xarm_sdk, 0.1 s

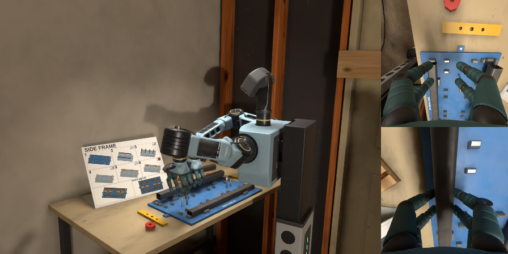R 439 -71 904, 0 0 -100, -98 20 0, 25, tips 19 -20 130, 19 21 131, -19 21 131, -19 -21 130. L 337 221 981, 0 -1 -100, 98 -20 0, 42, tips 18 29 131, 19 -29 131, -19 -29 131, -19 30 131. Base. Camera -427 1378 1531, 51 -84 -19, -85 -52 1
right.set_servo_cartesian([439.2, -70.7, 904.1, -179.9, 0.1, -101.7])
right.set_gripper_position(190)
right.move_thumb(18.8, -20.2, 130.3)
right.move_index(18.6, 20.9, 130.8)
right.move_middle(-18.6, 20.6, 130.9)
right.move_ring(-18.6, -20.6, 130.5)
left.set_servo_cartesian([337.3, 221.3, 981.3, -180.0, 0.4, 78.2])
left.set_gripper_position(320)
left.move_thumb(18.4, 29.3, 131.4)
left.move_index(18.6, -29.0, 131.3)
left.move_middle(-18.6, -29.0, 131.3)
left.move_ring(-18.6, 29.6, 130.9)
base.move(0.0, 0.0, 0.0)

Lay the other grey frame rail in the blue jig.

right.set_servo_cartesian([438.3, -70.8, 901.5, -179.9, 0.1, -101.7])
right.set_gripper_position(76)
right.move_thumb(18.7, 3.8, 119.4)
right.move_index(18.6, -16.0, 110.0)
right.move_middle(-18.6, -17.2, 109.1)
right.move_ring(-18.6, 14.4, 110.5)
left.set_servo_cartesian([336.8, 221.7, 981.4, -180.0, 0.3, 78.2])
left.set_gripper_position(323)
left.move_thumb(18.4, 29.4, 131.4)
left.move_index(18.6, -29.3, 131.3)
left.move_middle(-18.6, -29.2, 131.3)
left.move_ring(-18.6, 30.0, 131.0)
base.move(0.0, -0.1, 0.0)
